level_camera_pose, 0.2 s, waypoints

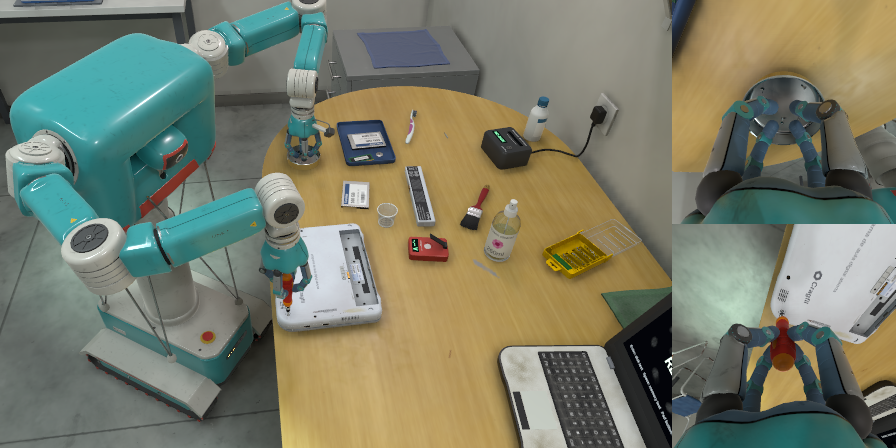R -69 800 659, 3 100 0, 96 -3 -29, 17, tips 0 -16 122, 14 0 122, 0 14 122, -16 0 122. L -64 899 1207, 0 100 0, 16 0 -99, 22, tips 0 17 123, 18 0 123, 0 -18 123, -18 0 123. Base. Camera 1674, 2 69 72, 100 -3 0
R483700415503600500596497471017t500500500i500500500m500500500r500500500 L484725552500600500516500401022t500500500i500500500m500500500r500500500 B500500500

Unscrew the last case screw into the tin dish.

R483701415502600501597498522002t500531476i461506464m505461464r539507465 Lt500499500
